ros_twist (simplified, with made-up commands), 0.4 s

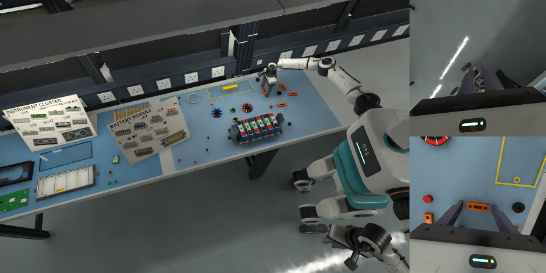R 387 -680 765, 0 0 -100, 20 -98 0, 87. L 334 341 1064, 0 0 -100, 88 -48 0, 22. Base. Camera 791 388 2004, 3 -48 -87, -100 0 -3

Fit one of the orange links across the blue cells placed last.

right_twist: {linear: {x: 0.002, y: -0.001, z: 0.000}, angular: {x: 0.00, y: 0.00, z: 0.00}}
right_gripper: {position: 0.054}
left_twist: {linear: {x: 0.000, y: 0.000, z: 0.000}, angular: {x: 0.00, y: 0.00, z: 0.00}}
left_gripper: {position: 0.022}
cmd_vel: {linear: {x: 0.000, y: 0.000}, angular: {z: 0.000}}
